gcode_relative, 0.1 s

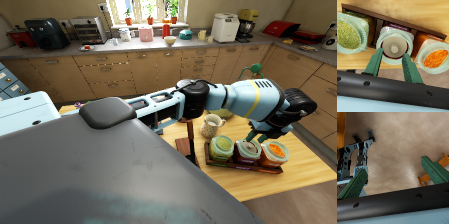R 285 -462 350, -23 0 -97, 0 -100 0, 110. L 542 -58 185, -1 0 -100, 60 -80 -1, 40. Base. Head 42 46. Camera 105 52 619, 52 46 -72, 67 -74 0

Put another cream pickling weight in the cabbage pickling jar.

M100 (base) -3.5 6.4 2.0
